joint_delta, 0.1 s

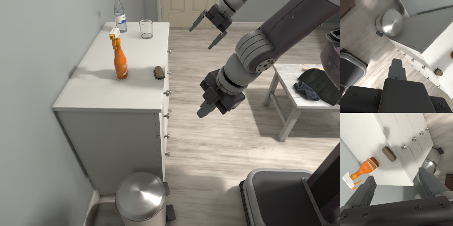R joints 19 22 26 102 -65 -10 -23, 541 -320 1001, 59 -4 -81, -76 32 -57, 94. L joints -6 35 13 94 31 18 17, 564 103 980, 35 -20 -91, 57 -73 38, 0. Torso joints 742. Camera 638 537 1389, 3 -72 -69, -100 -3 -1

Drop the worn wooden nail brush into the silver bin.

R464570411491446575487500 L477502520489510461420501
